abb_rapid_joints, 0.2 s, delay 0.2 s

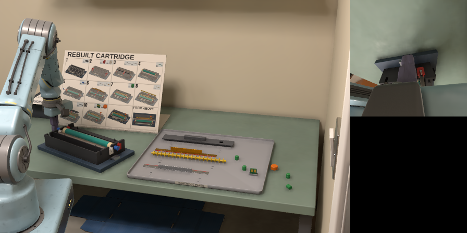R joints -82 53 14 83 -29 53 -54, 63 599 826, 0 0 -100, 64 77 0, 0. Torso joints 490. Base. Camera 447 -1078 1529, 3 93 -37, 100 -4 -2
MoveAbsJ [-81.5,52.7,13.9,83.3,-29.4,53.3,-53.8], vmax, fine, tool0;
g_MoveTo 0.0;
Set_torso [489.8];
Set_base [0.0,0.0,0.0];

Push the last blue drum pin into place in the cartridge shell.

MoveAbsJ [-81.4,52.8,13.8,83.4,-29.6,53.4,-54.1], vmax, fine, tool0;
